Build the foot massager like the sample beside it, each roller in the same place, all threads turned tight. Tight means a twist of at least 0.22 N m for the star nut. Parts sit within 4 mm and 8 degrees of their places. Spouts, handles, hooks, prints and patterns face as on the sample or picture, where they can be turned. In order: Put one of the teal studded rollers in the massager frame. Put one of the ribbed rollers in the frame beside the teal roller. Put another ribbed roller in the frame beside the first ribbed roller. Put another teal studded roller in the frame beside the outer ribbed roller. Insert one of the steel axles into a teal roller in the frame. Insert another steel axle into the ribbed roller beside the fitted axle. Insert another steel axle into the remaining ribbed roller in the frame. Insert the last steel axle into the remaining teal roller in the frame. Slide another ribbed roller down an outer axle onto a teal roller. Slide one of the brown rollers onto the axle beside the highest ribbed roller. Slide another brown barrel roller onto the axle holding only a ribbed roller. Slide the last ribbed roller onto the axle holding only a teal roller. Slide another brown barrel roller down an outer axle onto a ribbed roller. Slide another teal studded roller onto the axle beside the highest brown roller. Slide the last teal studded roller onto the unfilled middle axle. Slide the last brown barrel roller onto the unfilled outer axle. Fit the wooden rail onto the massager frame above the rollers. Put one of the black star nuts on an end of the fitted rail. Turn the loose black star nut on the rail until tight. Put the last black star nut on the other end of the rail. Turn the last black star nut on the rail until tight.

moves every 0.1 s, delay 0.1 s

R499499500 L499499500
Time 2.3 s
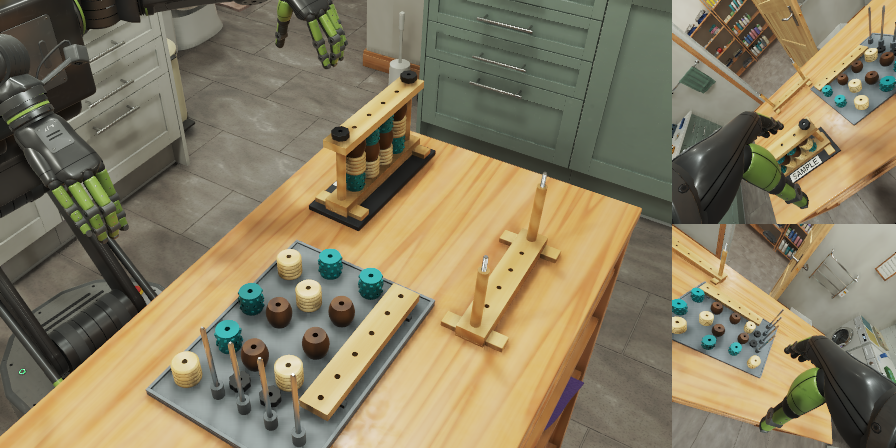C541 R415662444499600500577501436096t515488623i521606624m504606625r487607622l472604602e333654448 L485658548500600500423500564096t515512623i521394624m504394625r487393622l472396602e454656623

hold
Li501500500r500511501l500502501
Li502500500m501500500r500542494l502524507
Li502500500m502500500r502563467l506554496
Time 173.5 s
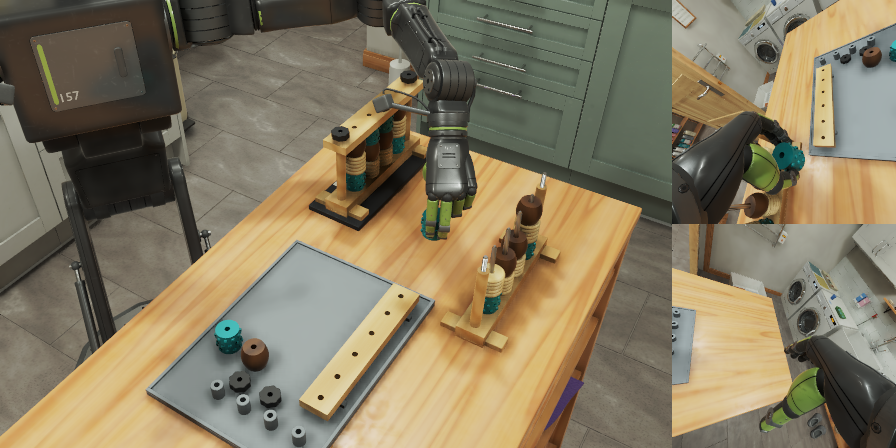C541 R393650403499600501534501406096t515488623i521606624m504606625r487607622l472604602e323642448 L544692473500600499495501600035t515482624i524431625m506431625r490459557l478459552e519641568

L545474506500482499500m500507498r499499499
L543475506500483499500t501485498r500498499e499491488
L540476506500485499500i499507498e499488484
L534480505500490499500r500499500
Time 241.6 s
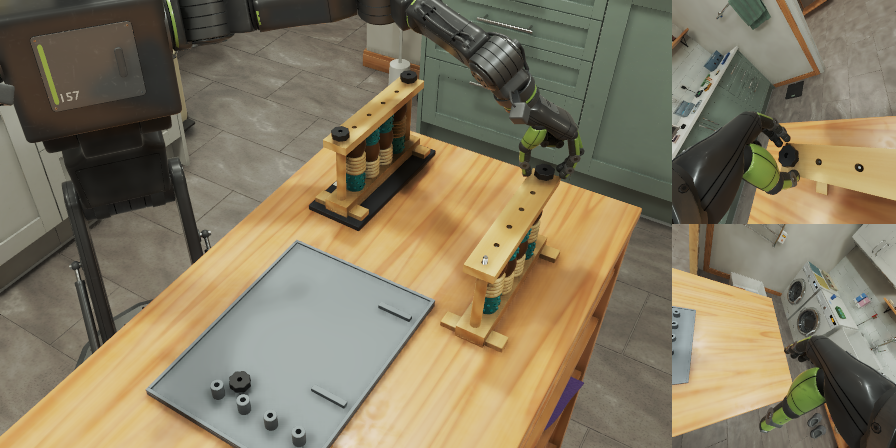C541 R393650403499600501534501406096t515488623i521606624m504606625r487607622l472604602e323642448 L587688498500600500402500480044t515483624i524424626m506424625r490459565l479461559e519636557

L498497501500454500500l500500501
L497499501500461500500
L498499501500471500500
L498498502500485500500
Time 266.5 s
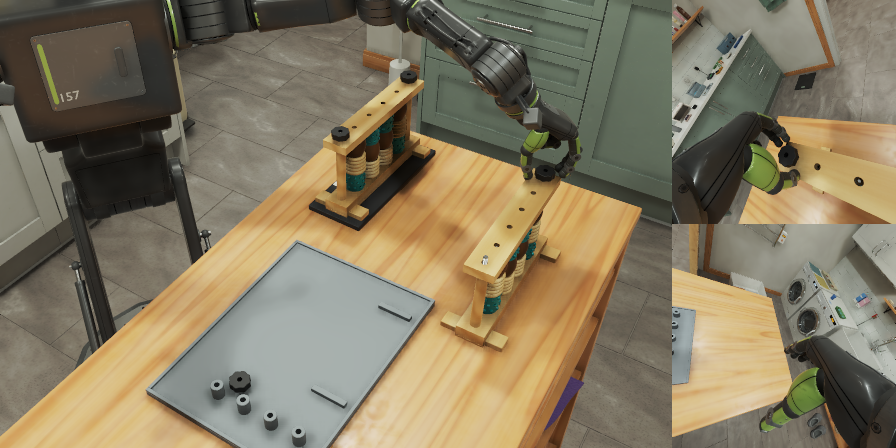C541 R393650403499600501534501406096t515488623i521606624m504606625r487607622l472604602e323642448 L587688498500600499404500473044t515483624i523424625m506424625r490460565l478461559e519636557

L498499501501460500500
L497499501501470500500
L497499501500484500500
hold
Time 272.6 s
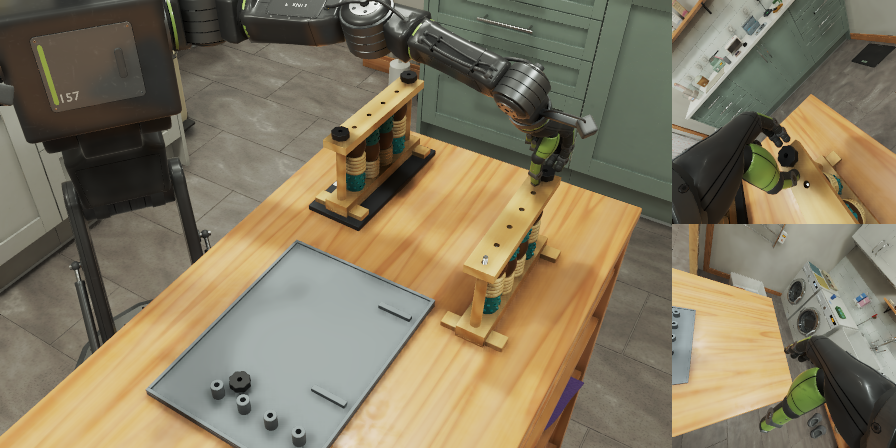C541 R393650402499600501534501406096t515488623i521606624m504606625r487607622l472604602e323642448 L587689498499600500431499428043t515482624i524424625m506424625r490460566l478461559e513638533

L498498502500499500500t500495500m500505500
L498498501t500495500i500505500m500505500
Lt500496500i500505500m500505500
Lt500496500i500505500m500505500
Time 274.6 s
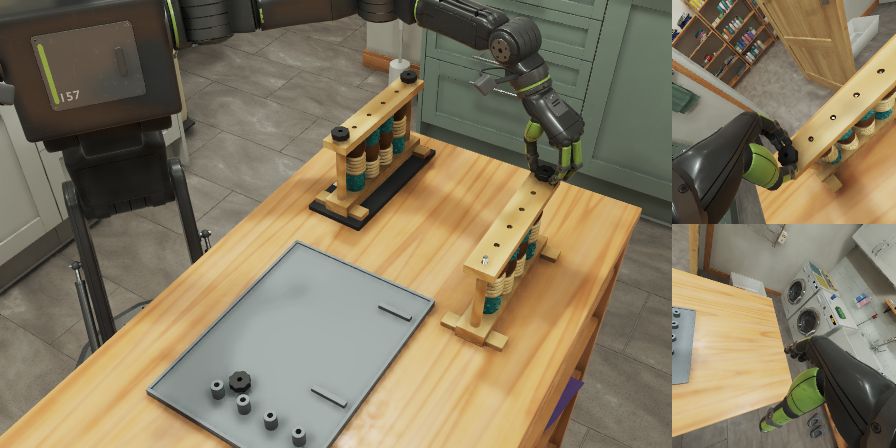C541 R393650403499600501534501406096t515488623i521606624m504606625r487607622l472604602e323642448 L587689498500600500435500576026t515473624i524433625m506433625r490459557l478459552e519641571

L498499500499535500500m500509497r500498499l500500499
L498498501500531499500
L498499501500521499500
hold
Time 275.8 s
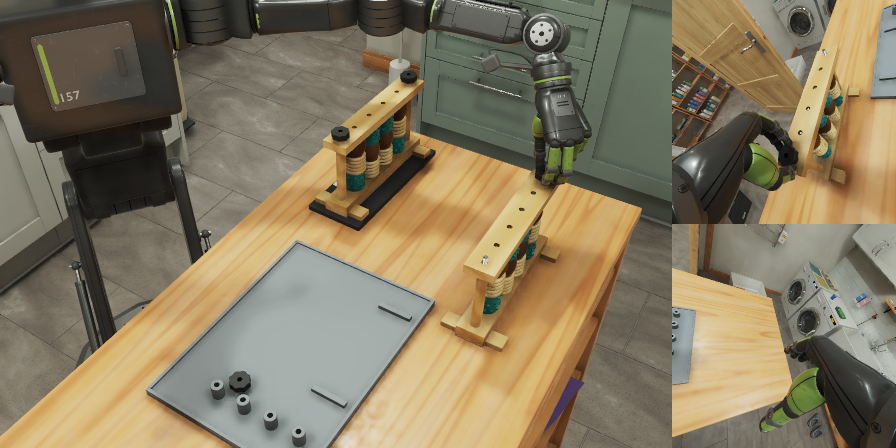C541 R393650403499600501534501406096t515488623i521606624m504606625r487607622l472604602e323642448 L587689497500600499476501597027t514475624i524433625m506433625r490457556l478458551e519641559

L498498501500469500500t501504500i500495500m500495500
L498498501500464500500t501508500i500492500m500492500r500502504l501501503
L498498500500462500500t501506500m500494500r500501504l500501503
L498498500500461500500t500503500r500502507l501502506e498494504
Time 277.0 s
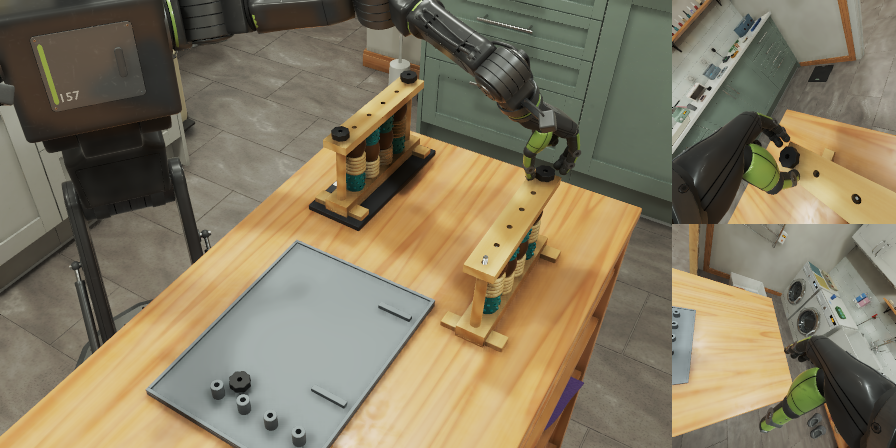C541 R393650402499600501534501406096t515488623i521606624m504606625r487607622l472604602e323642448 L588688498500600500414500450044t515482624i523424625m507424625r490459565l479461560e517634546

L497498501500470500500
L497499501500484500500
hold
hold
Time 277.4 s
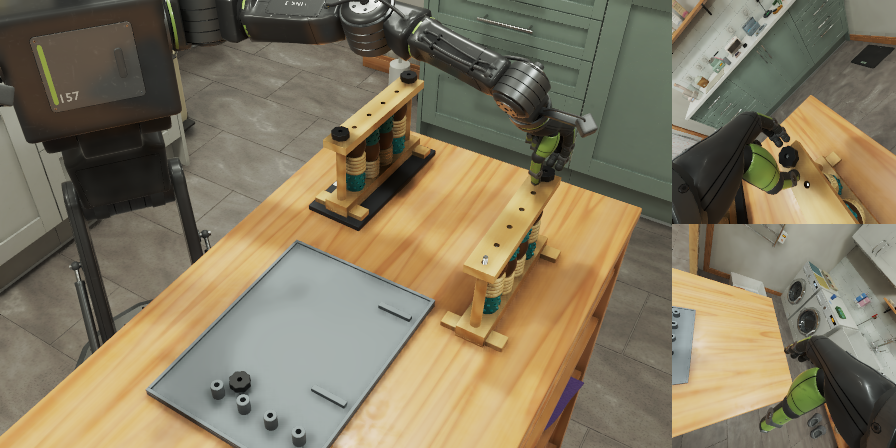C541 R393650402499600501534501406096t515488623i521606624m504606625r487607622l472604602e323642448 L587688497500600500431499427044t515482625i523424625m507424625r490460566l479461560e513637533

L498498502
L498498502500500500500
Lt500498500i500501500m500501500
Lt500495500i500505500m500505500
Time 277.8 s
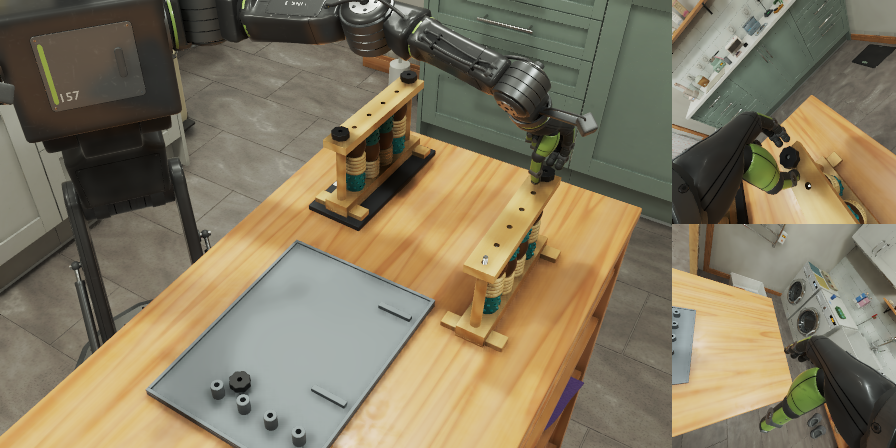C541 R393650403499600500534501406096t515488623i521606624m504606625r487607622l472604602e323642448 L587688498500600500431499427044t515482625i523424625m507424625r490460566l479461560e513637533

L498498501500499500500t500495500
L498498501t500495500i500505500m500505500
Lt500496500i500505500m500505500
Lt500496500i500505500m500505500
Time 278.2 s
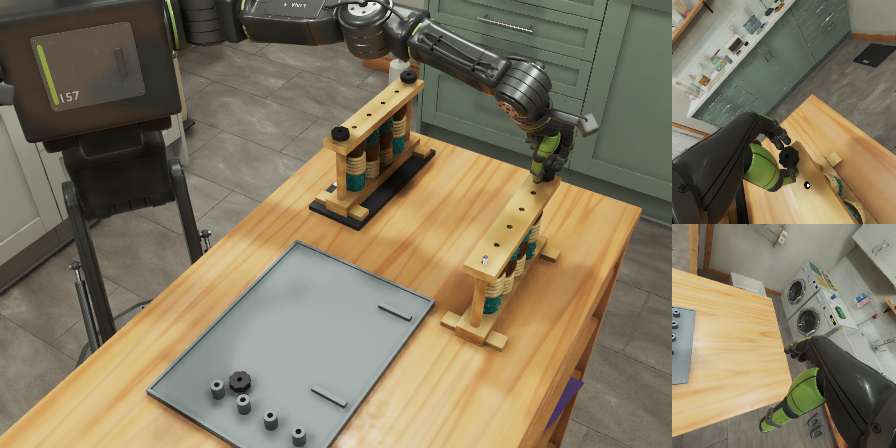C541 R393650402499600501534501406096t515488623i521606624m504606625r487607622l472604602e323642448 L587688498499600500432499427031t515477625i523430625m506431625r490460566l479461560e513637532

Lt500500499i500505500m500505500
L498498502500501500500t500501500i500505500m500501500
Lt500494499i500502499m500502499
L498498501500508500500t501486498i500503499m500504498r500499498l500499498
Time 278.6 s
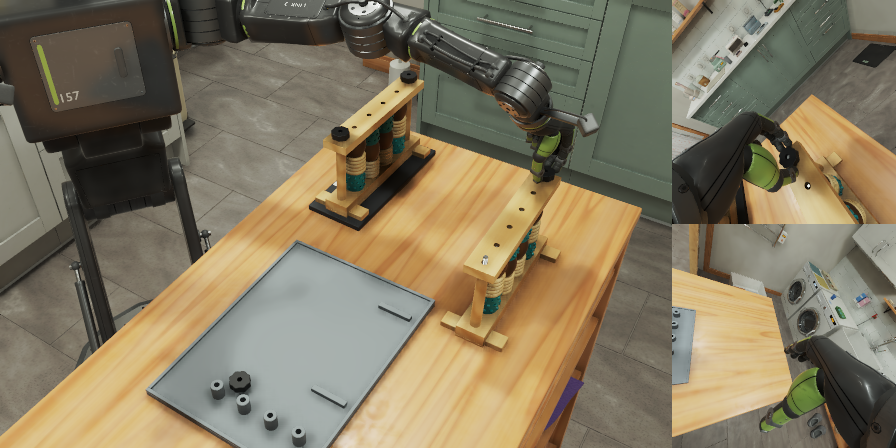C541 R393650403499600501534501406096t515488623i521606624m504606625r487607622l472604602e323642448 L587688498499600500431499427029t515478625i524434626m507433626r490460566l479461560e513637532

L497498501500519500500t501482496i499505498m499507497r500500497l501500497
L498498502500531499500t501487497i499504499m500506498r500500497l501500497
L499499502500541500500t500486496i499506498m500507497r500500497l501499497e511495552
L499499502500546500500t499485496i499507498m500508497r500500497l501500497
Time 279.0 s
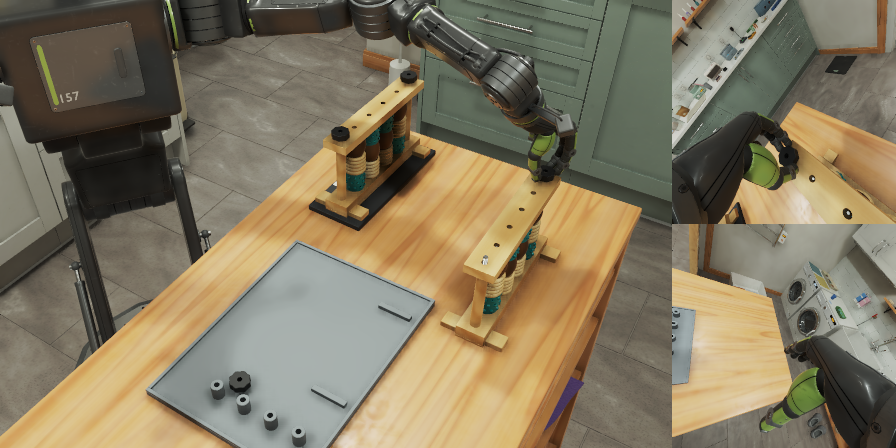C541 R393650402499600501534501406096t515488623i521606624m504606625r487607622l472604602e323642448 L587688497500600500411500454026t517474624i523434625m506434625r490460563l479461557e517635545

L498499501499548500500t499483495r500500497l500500498
L498498501499548500500r500500497l500500498
L498498501500548500500l500500498
L498498501500546499500t498484496r500499498l500499498
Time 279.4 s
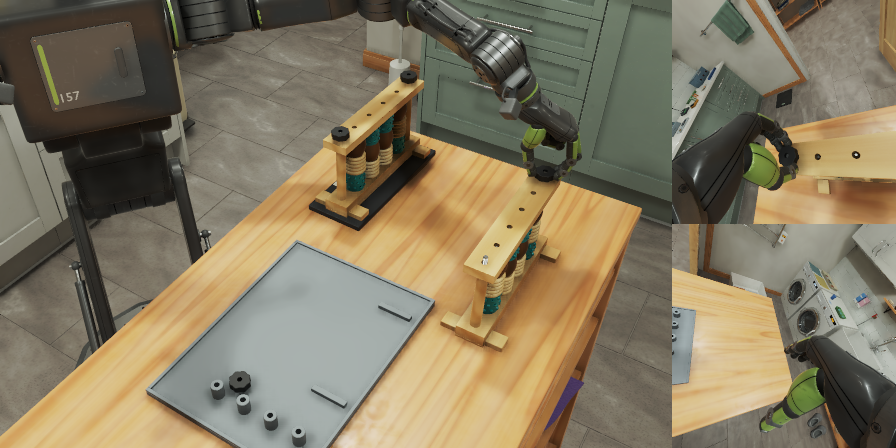C541 R393650403499600501534501406096t515488623i521606624m504606625r487607622l472604602e323642448 L587688497500600500402500522025t517473624i524434625m506434625r490460559l479461554e519637565

L498498501499543499500
L499498501499541500500
L499499501500539500500i499508498m500509497r499499499l500499499e501499490
L499499501500538500500
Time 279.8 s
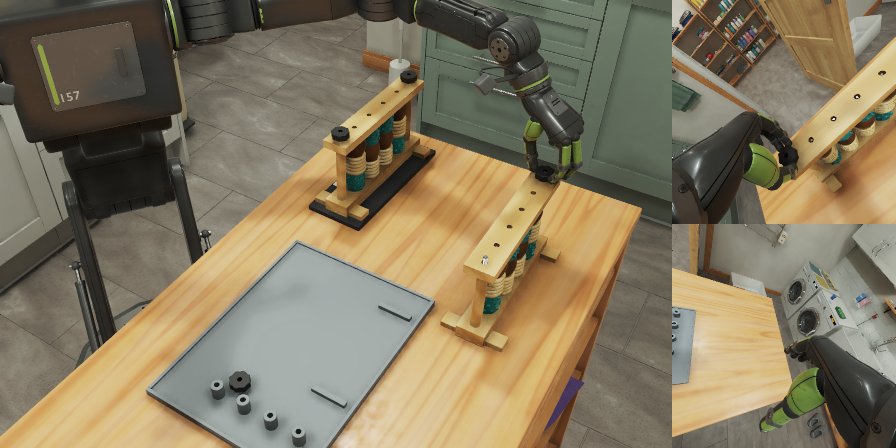C541 R393650403499600501534501406096t515488623i521606624m504606625r487607622l472604602e323642448 L587688497500600500439500579025t516473624i524434625m506433625r490459557l479460552e519640570

L499498501499536500500
L499498501499532500500r500499499l500499499
L498498501500521499500
L498498500500509499500
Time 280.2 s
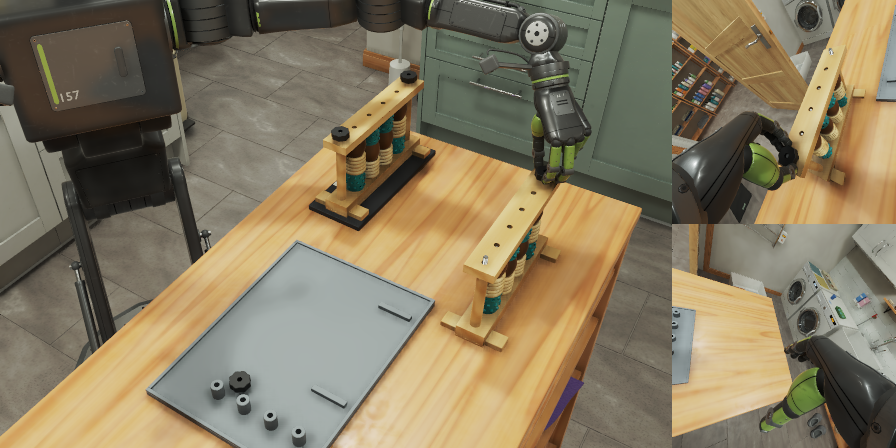C541 R393650402499600501534501406096t515488623i521606624m504606625r487607622l472604602e323642448 L587688497500600499476501597025t516474624i524434625m506433625r490458556l478458551e519641561

hold
L498498501
Lt499485496i499506499m500507498r500499500
Lt499493499i500503500m500503499
L498498501500499500500t500501500i500499500m500499500r500501500
L498499501500490500500t500503500i500498500m500498500r500501500
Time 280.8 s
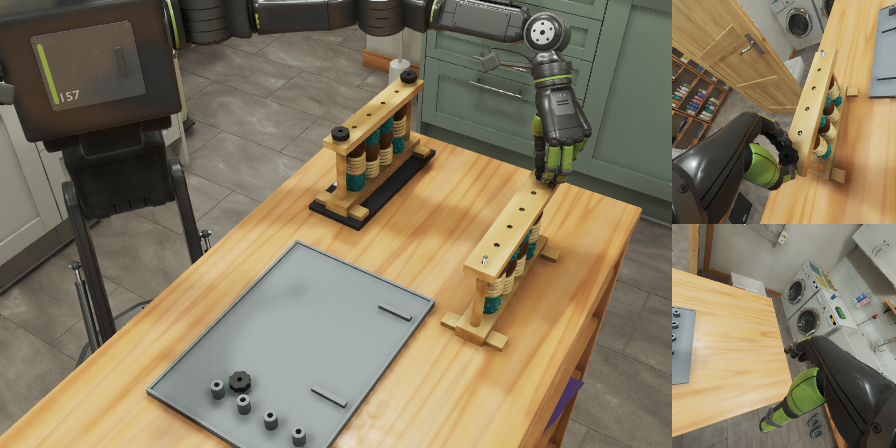C541 R393650403499600501534501406096t515488623i521606624m504606625r487607622l472604602e323642448 L587688497501600499480501598026t516474625i524434625m506433625r490457556l478458551e519641558

L498499501500479500500t500504500i500495500m500496500
L498498502500470500500t500507500i500491500m500491500r500501502l500501501
L498498501500464500500i500493500m500493500r500501506l501502505
L498498500499461500500t500503500r500501506l500502504e499494513
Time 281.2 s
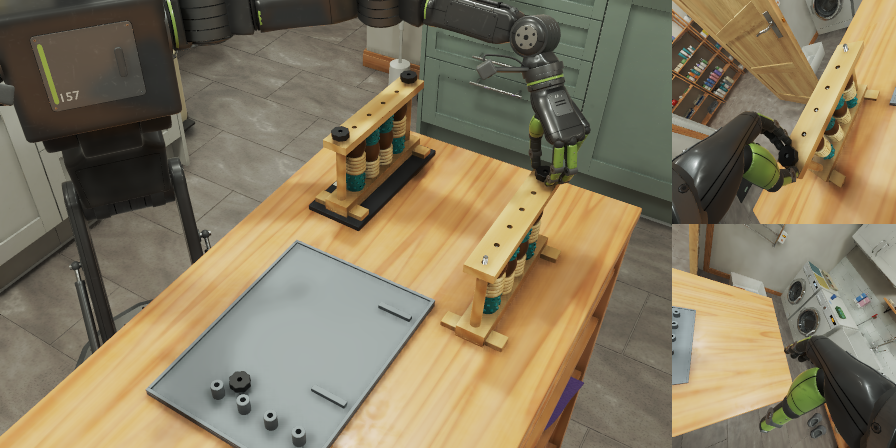C541 R393650403499600501534501406096t515488623i521606624m504606625r487607622l472604602e323642448 L587688498500600500455500589036t516479625i524429626m506428625r490458556l478458551e519641567

L498498500499461500500r500501503l500500504
L499498501500460500500r500500502l500501504
L499499501500457500500r500500502l501501504e501496485
L499498500500452500500r500500503
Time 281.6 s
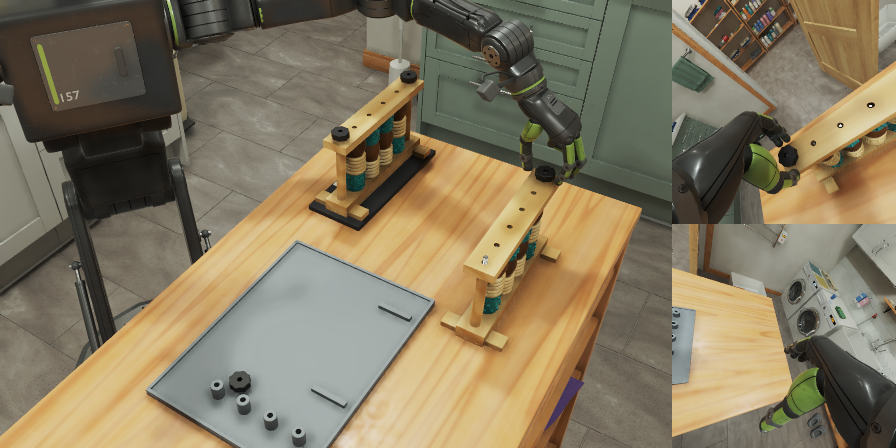C541 R393650403499600501534501406096t515488623i521606624m504606625r487607622l472604602e323642448 L587688498500600500414500551043t515482625i524425626m507424625r490460562l478460556e519639571

L499498501500448500500
L499498501500447500500r500500502l500500501
L499498501501451500500
L498498500501459500500
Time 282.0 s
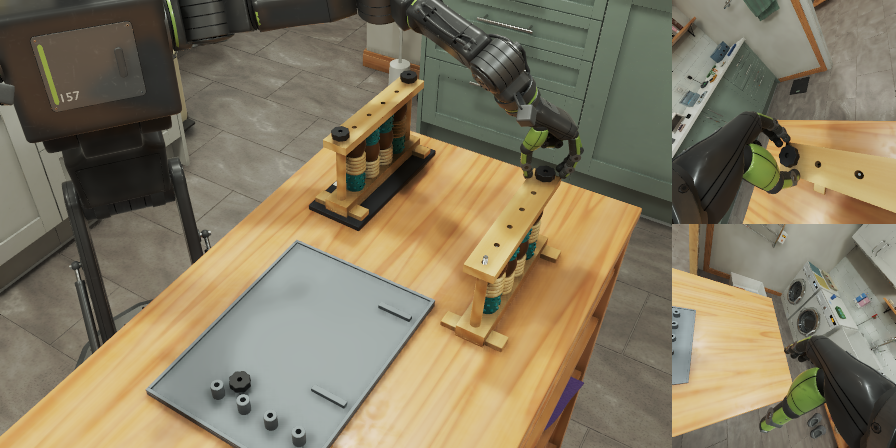C541 R393650403499600501534501406096t515488623i521606624m504606625r487607622l472604602e323642448 L587688498500600499402500480043t515482625i524425626m507424625r490460565l479461559e519636557

L497499500500471500500
L497499502500486500500
hold
hold
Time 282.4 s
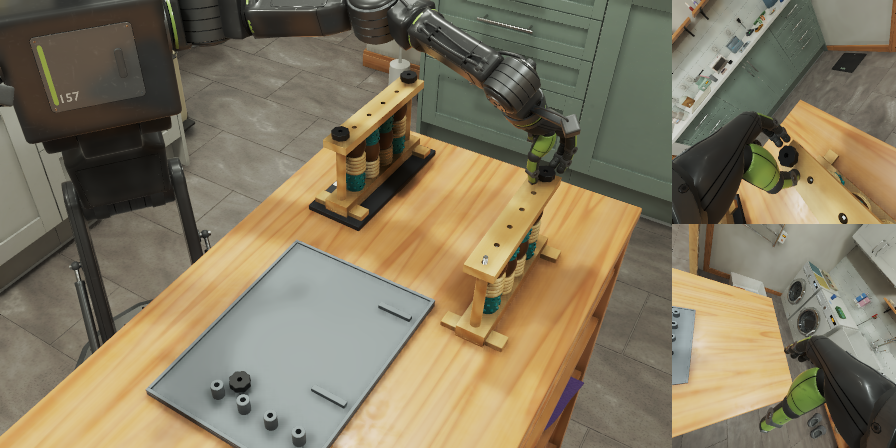C541 R393650402499600501534501406096t515488623i521606624m504606625r487607622l472604602e323642448 L587688497500600500420500441043t515482625i524425626m507424625r490459566l478461560e516636542

hold
L499498500500500500500t500494500i500505500m500505500
L499498500500499500500
Lt499494500i500506500m500505500
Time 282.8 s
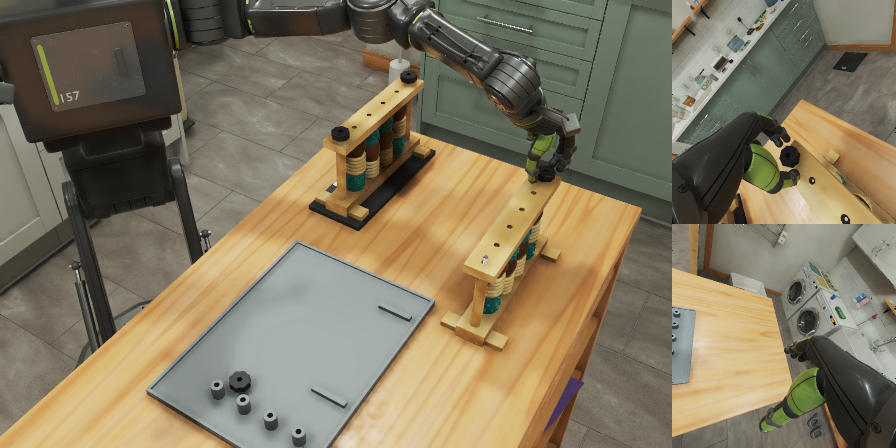C541 R393650403499600500534501406096t515488623i521606624m504606625r487607622l472604602e323642448 L587688498500600500420500440041t516481625i524426626m506425625r490459566l478461560e516636541

Lt499495500i500506500m500505500
Lt500500499i500506500m500505500
Li500506500m500505500
L498499501t500501500i500501500m500506500
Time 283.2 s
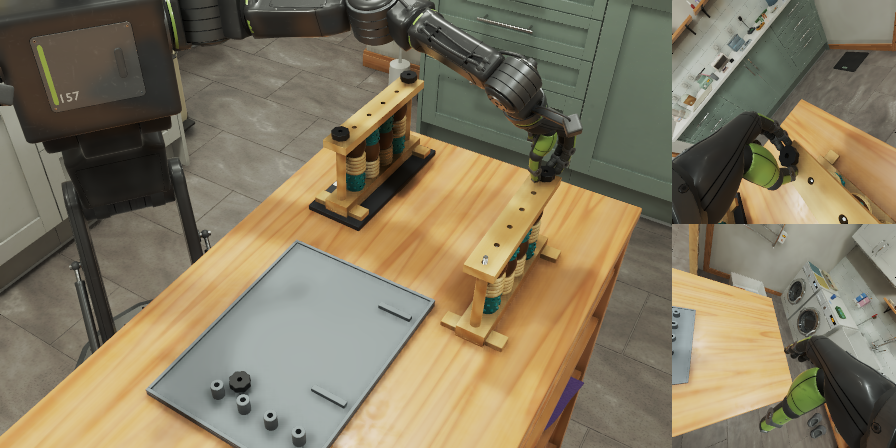C541 R393650403499600501534501406096t515488623i521606624m504606625r487607622l472604602e323642448 L587688498500600500420500440029t515477624i524433626m506433626r490459566l478461560e516636541

L498499500500501500500m500506499
Lt500494499i499505499m500502499
L497498500500503500500t502481495i498511497m499507496r500500498l501499498
L497499500500512500500t503471491i498516495m499512494r500500497
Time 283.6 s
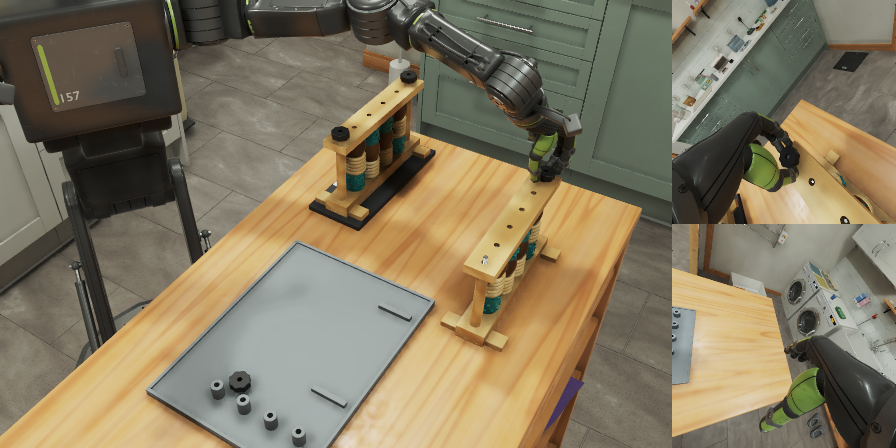C541 R393650403499600501535501406096t515488623i521606624m504606625r487607622l472604602e323642448 L588688498500600500420500440028t515478625i524434626m507435626r490459566l478461560e516636541

L498499501500524500500t502478494i498514496m499511496l501500497
L498499501499536500500m500510496r500500497l500500497e508499542
L498500500499545500500t502477493i498515495m500510496r500500497
L498501500500548500500t502474491i498516494m500512495r500500497l500500498
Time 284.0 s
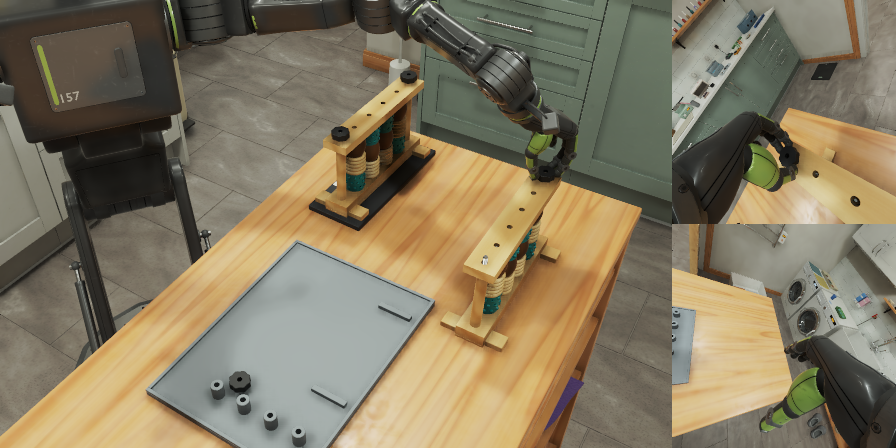C541 R393650403499600501535501406096t515488623i521606624m504606625r487607622l472604602e323642448 L587688498500600500403500477024t516475624i524435626m506436625r490460562l479460556e519636559

L498501500500547500500t502471490i497518494m500513495r500500497l501499498
L497501500500541500500t501472490l501499498
L497502499500532500500r500499497l500499498
L497502499499519500500t498472490l500500498
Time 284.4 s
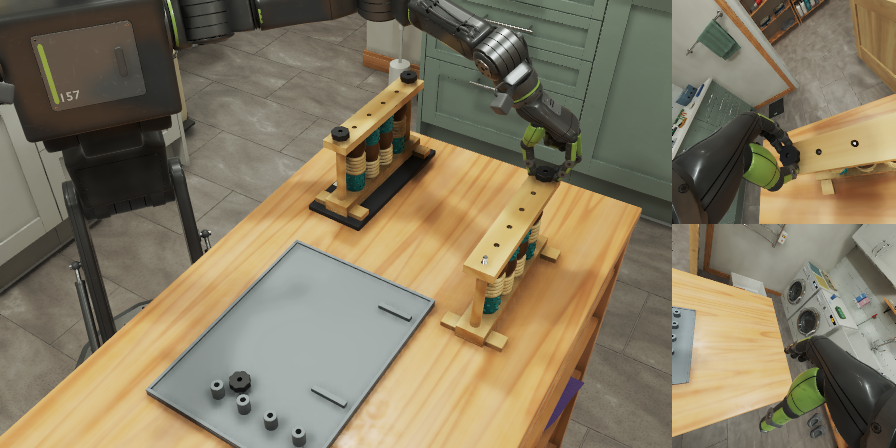C541 R393650403499600501534501406096t515488623i521606624m504606625r487607622l472604602e323642448 L588688498501600500406500534024t519474624i523434626m506437625r490460559l479460554e519639569

hold
Lt495472490m500511495r499499499l500499499
hold
L497501499501502501500
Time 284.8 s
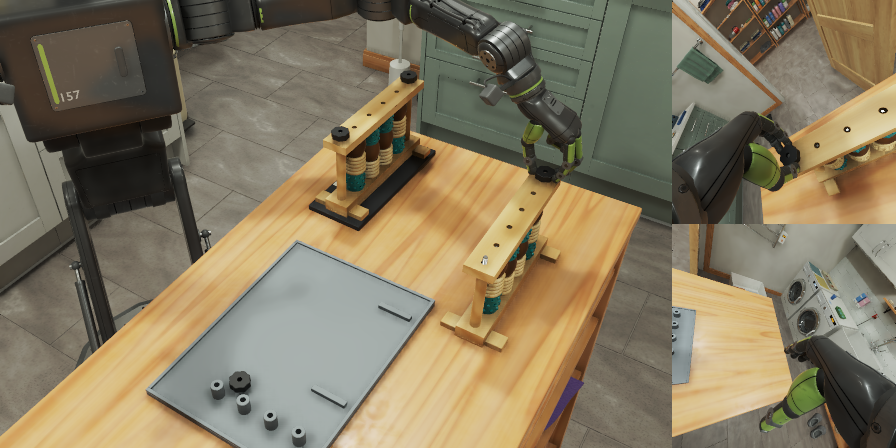C541 R393650403499600501535501406096t515488623i521606624m504606625r487607622l472604602e323642448 L588688498501600499413502549024t520474624i523434626m505437625r490458557l479459552e519641571

L497501499501512501500t494473490r500499499
L497502499500521501500
L497501499500516500500
L497501499500507500500t492472490
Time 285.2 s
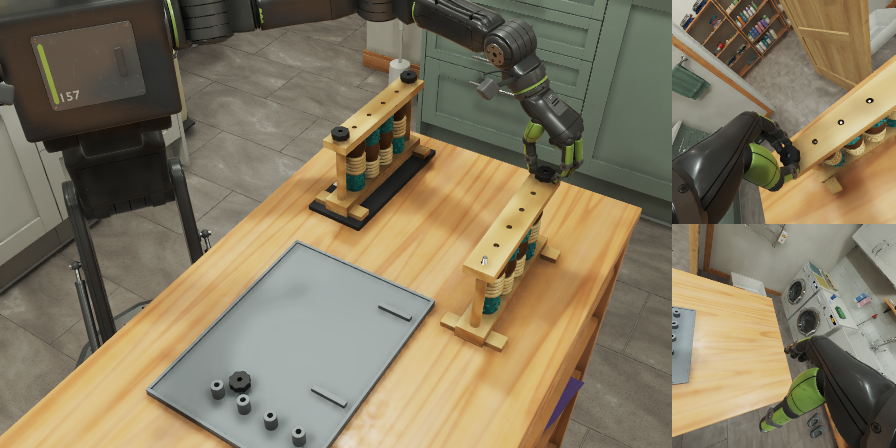C541 R393650403499600501534501406096t515488623i521606624m504606625r487607622l472604602e323642448 L588688498501600499423501564024t520474624i523434626m505438625r490457556l478458551e519641571

L496501499
hold
L496501499501502501500
L496501499501510501500t492472489
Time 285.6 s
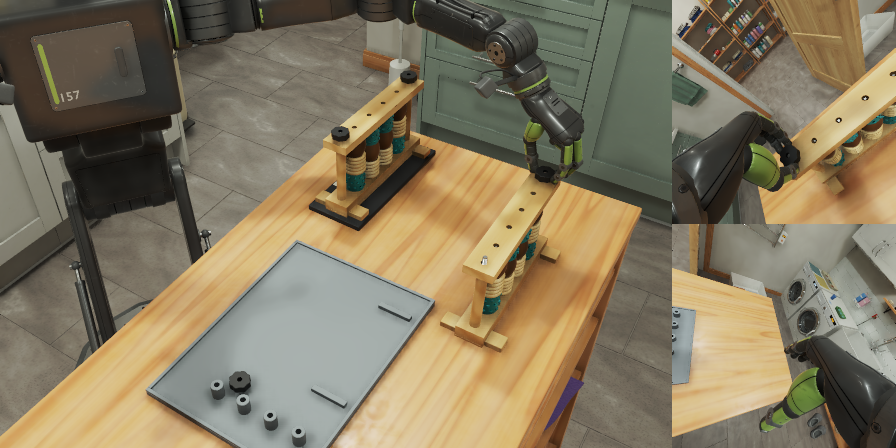C541 R393650403499600501534501406096t515488623i521606624m504606625r487607622l472604602e323642448 L588688498502600499425502566024t518474624i523434626m505438625r490457556l478458551e519641572

L496501499500516501500
L496501499500513501500
Lt492472490m501510496
hold
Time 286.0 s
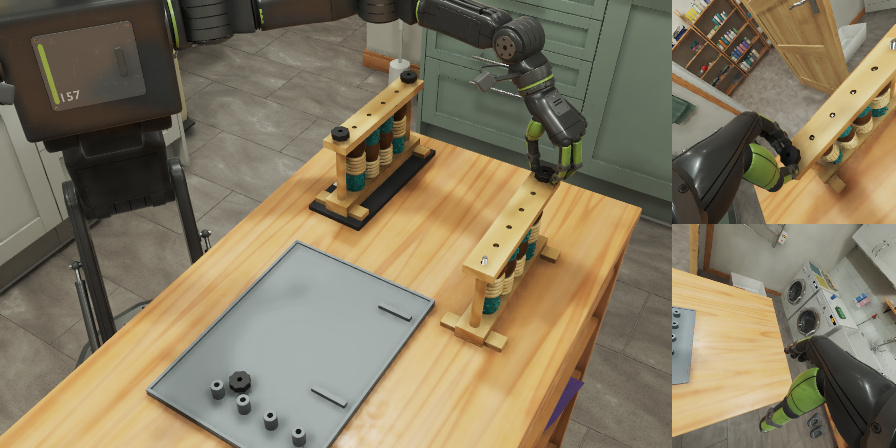C541 R393650403499600501534501406096t515488623i521606624m504606625r487607622l472604602e323642448 L588688498501600499435502576024t517475624i523434626m505438625r490457556l478458551e519642571

hold
Lt495486496i500510497m500505498
L496501499501501501500t501500500i499500500m499500500
Lt501502500i500498500m500498500
L496500500t500504500i500496500m500495500
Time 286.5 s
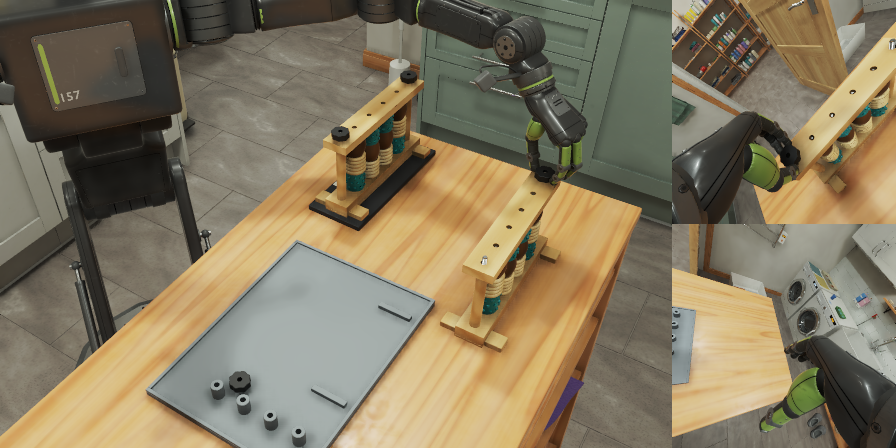C541 R393650403499600501534501406096t515488623i521606624m504606625r487607622l472604602e323642448 L588688497501600499436502576026t517476624i522433626m505438625r490457556l478458551e519642571

L496496500t499509500i500489500m501487500r500501502l500501501e499495498
L497491501t498516500i500483499m501479500r500503503l500502504
L497482501t498511500i501488499r500502506l500501503
L495477500t499505500m500492500r500501504l501501506
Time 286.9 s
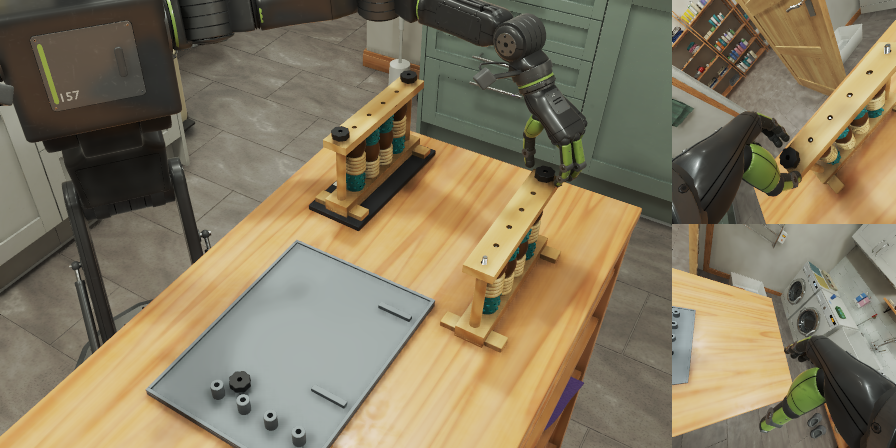C541 R393650402499600501534501406096t515488623i521606624m504606625r487607622l472604602e323642448 L587686497501600499436501577054t516488624i523419626m506420625r490460559l478460554e519640570

L486476494r500500503
L476481488m500501500r500500502l501501504
L466488481500498500500t500499500r500500502
L458494476500497500500i500501500r500500502
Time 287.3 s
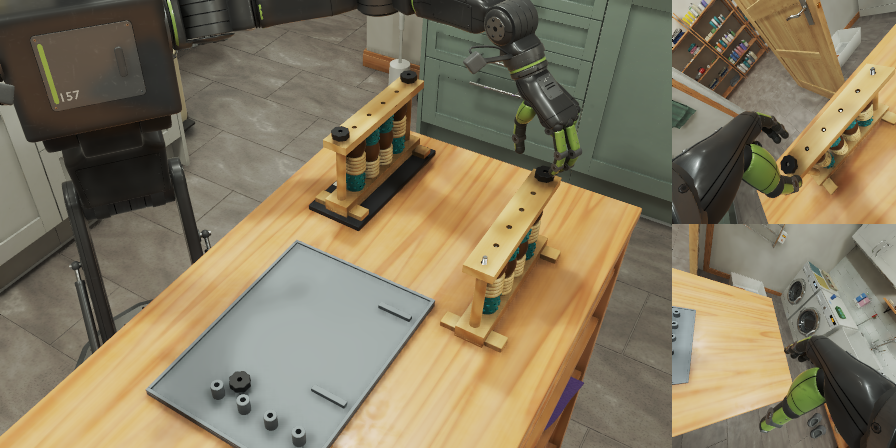C541 R393650403499600501534501406096t515488623i521606624m504606625r487607622l472604602e323642448 L580678493501600499436501577060t515490624i524416625m506416625r490460563l479461559e519639572

L453499473500496500500r500500502
L452504473500495500500r500500502
L452507473500494501500e500494490
L452509474500494501500e500491486
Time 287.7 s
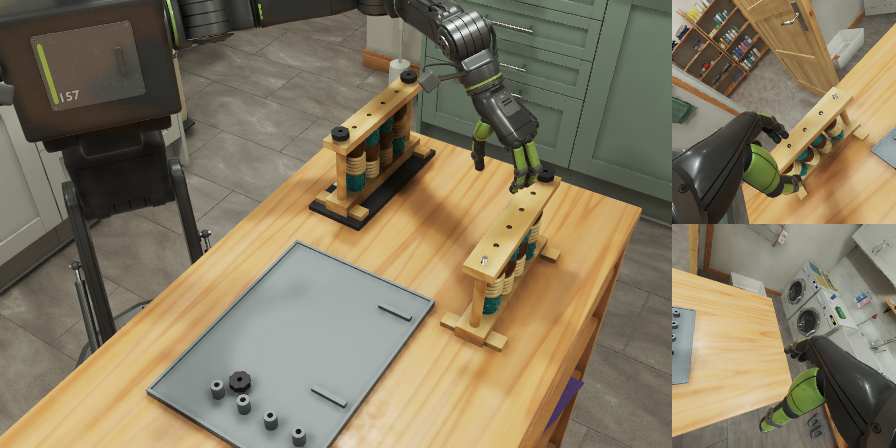C541 R393650403499600501534501406096t515488623i521606624m504606625r487607622l472604602e323642448 L561679481501600500431501572059t515490624i524417625m506416625r490460565l479461560e519639572

L453509474500494500500
L453511474500494500500
L453513473500494500500
L453513474500493501500
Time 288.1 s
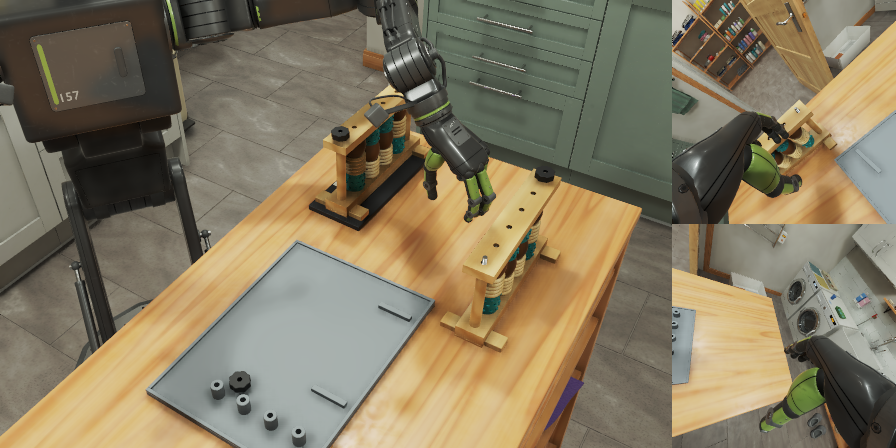C541 R393650403499600501534501406096t515488623i521606624m504606625r487607622l472604602e323642448 L539685468501600500424501565059t515490624i524417625m506416625r490460566l479461560e519635562

L454513474499493501500e495490463
L454514474499494500500
L454514474500494500500
L454516475500494500500
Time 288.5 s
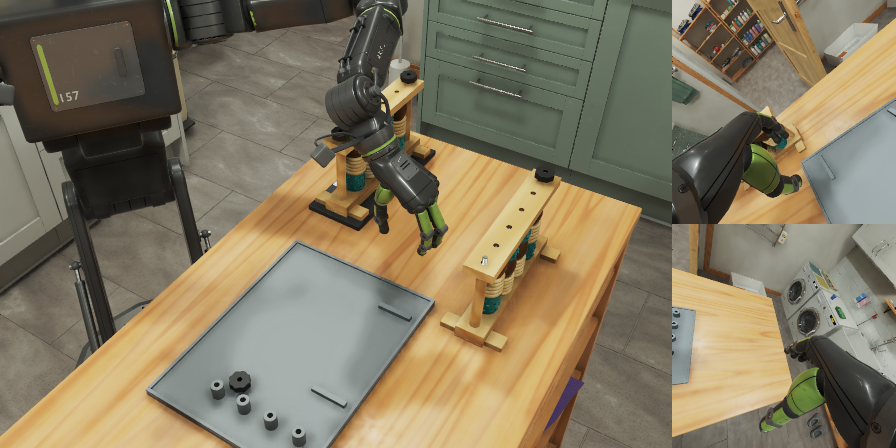C541 R393650403499600501534501406096t515488623i521606624m504606625r487607622l472604602e323642448 L520691456501600500418501557059t515490624i524417625m506416625r490460566l479461560e516632546

L455516475500494500500
L455516475500493500500e481499453
L455516475500493500500e477500452
L455517475500494500500e474504453
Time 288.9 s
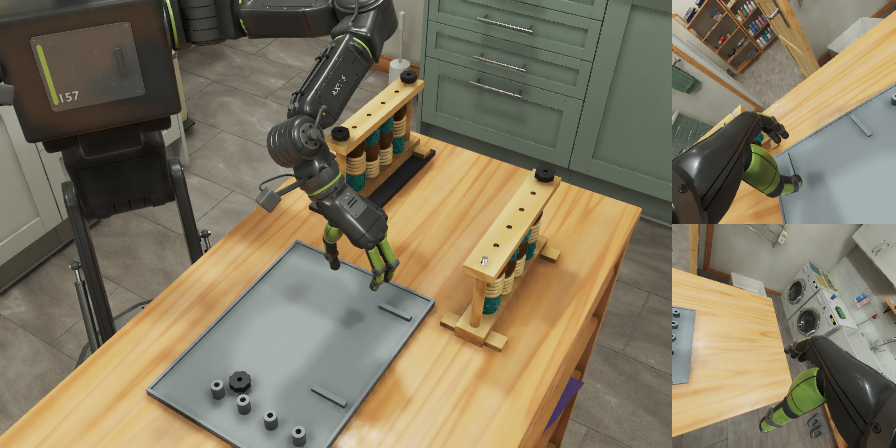C541 R393650402499600501534501406096t515488623i521606624m504606625r487607622l472604602e323642448 L504698446501600500414501550059t515490624i524417625m506416625r490460566l479461560e511632531

L455518475500494501500e471508454
L455518475499494500500e468510456
L455518475499494500500
L456518476500495500500
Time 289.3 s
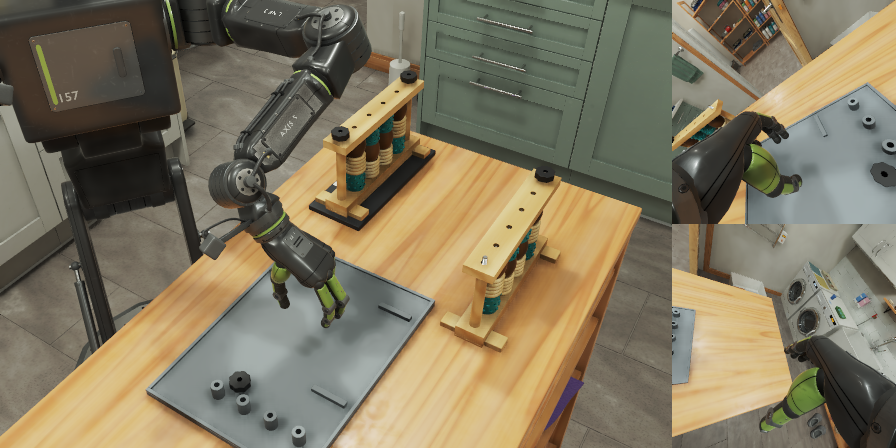C541 R392650402499600501535501406096t515488623i521606624m504606625r487607622l472604602e323642448 L485706435501600500409501542058t515490624i524417625m506416625r490460566l479461560e500634512

L458518477500496500500
L461517478e462514471
L468514482499499500500
L475511487499499500500
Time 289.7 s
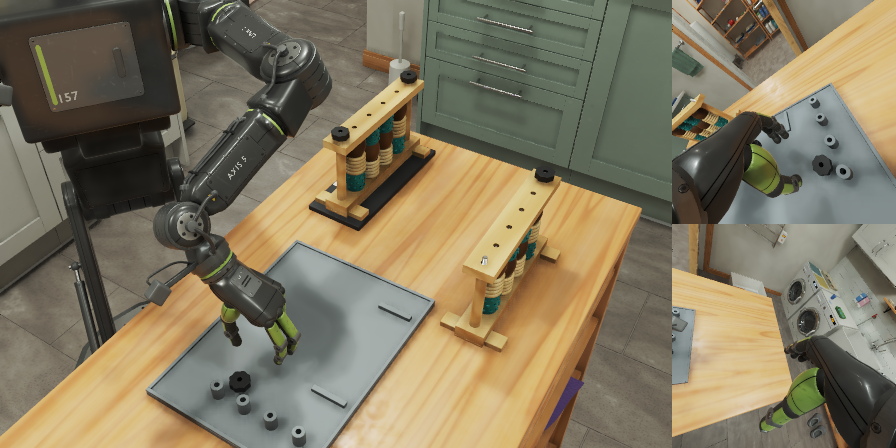C541 R392650402499600501534501406096t515488623i521606624m504606625r487607622l472604602e323642448 L468714424500600500407500538058t515490624i524417625m506416625r490460566l479461560e484641497

L483508492
L490504495
hold
hold
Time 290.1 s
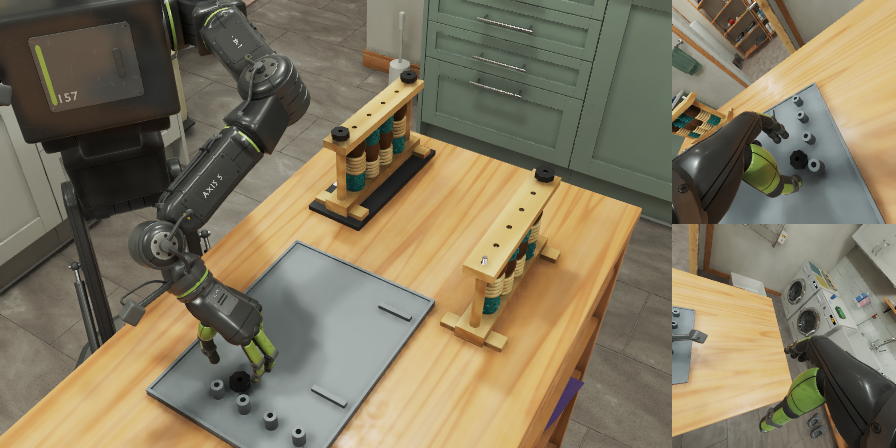C541 R392650402499600501534501406096t515488623i521606624m504606625r487607622l472604602e323642448 L461717420500600500407500537058t515490624i524417625m506416625r490460566l479461560e476645492

L501499502
hold
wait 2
L502500501
L503500501
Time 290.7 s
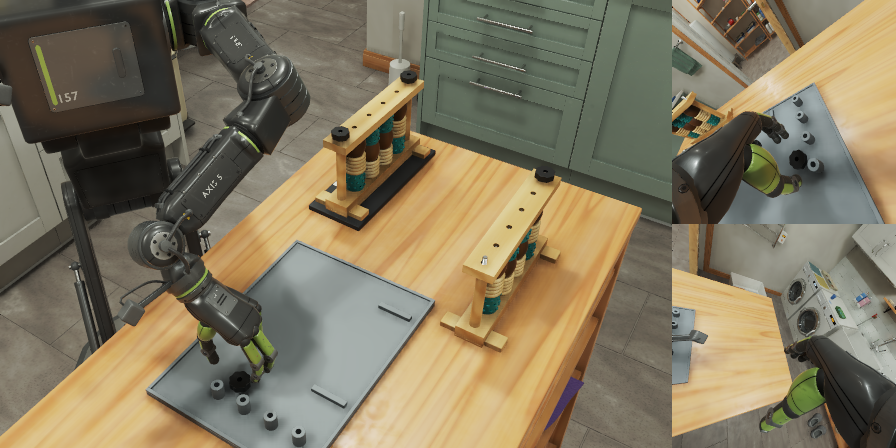C541 R392650402499600501534501406096t515488623i521606624m504606625r487607622l472604602e323642448 L461718420500600500407500537058t515490624i524417625m506416625r490460566l479461560e476645492

hold
hold
hold
L500503502t500495500i500505500m500505500
L500507502
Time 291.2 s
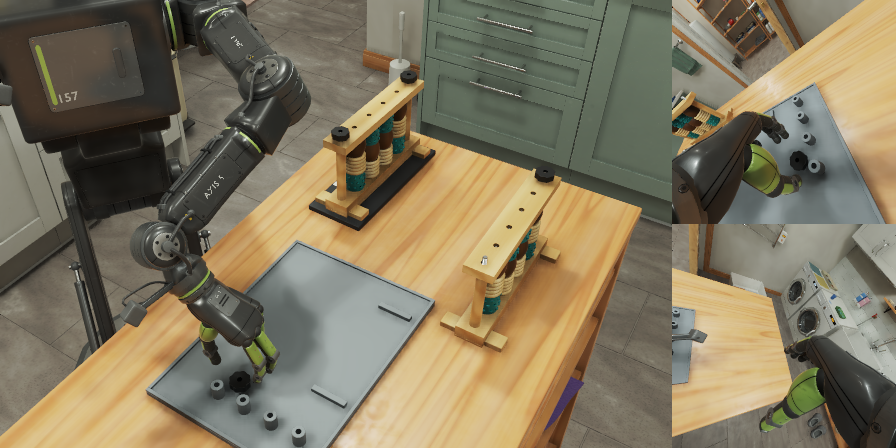C541 R392650402499600501534501406096t515488623i521606624m504606625r487607622l472604602e323642448 L462718420500600500407501537058t515490624i524417625m506416625r490460566l479461560e476645492

L500514502t500495500i500505500m500505500
L500518501500501501500t500496500i500505500m500505500
L500517501t500496500i500505500m500505500
L500511502500500500500t500496500i500505500m500504500
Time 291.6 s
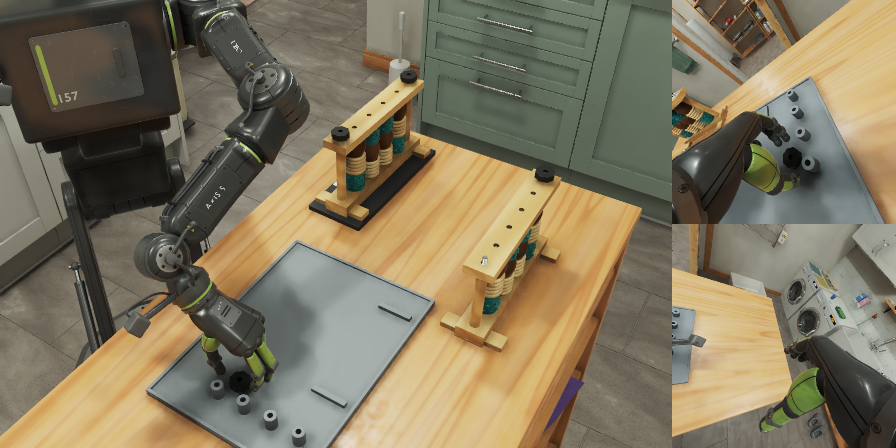C541 R392650402499600501534501406096t515488623i521606624m504606625r487607622l472604602e323642448 L461725420500600500407500537045t516484624i524424625m506423625r490460566l479461560e476648492

L501504502t499496500i500504500m500504500
Lt499496500i500504500m500504500
Lt500496500i500504500m500504500
L500499501t500496500i500504500m500504500
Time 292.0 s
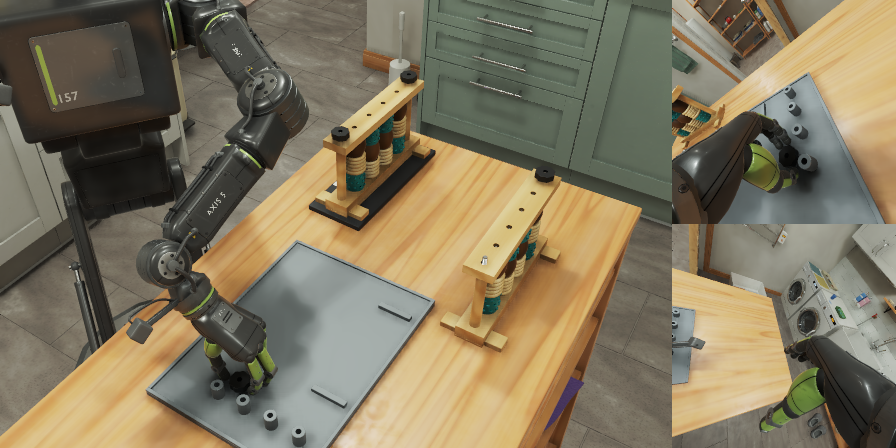C541 R392650402499600501534501406096t515488623i521606624m504606625r487607622l472604602e323642448 L462727420500600500407500537035t515479624i524430625m506428625r490460566l479461560e475650492

Lt500496500i500504500m500504500
Lt500496500i500504500m500504500
Lt500501500i500499500m500504500
L500499502500499500500i500499500m501504500
